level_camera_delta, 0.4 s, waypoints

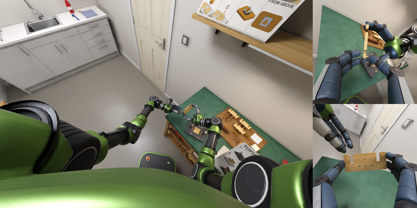R 268 779 401, -41 27 87, 69 -53 49, 91, tips 0 -54 145, 12 54 146, -12 54 146. L 199 775 393, 93 36 1, 21 -51 -84, 20, tips 0 19 146, 12 -18 146, -12 -18 146. Base. Head 10 59. Camera 1784, 0 86 51, 100 0 0

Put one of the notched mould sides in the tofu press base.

R500500500500500500485t500512501i500489500m500490500 L543517500501501501499i500501499m500501499
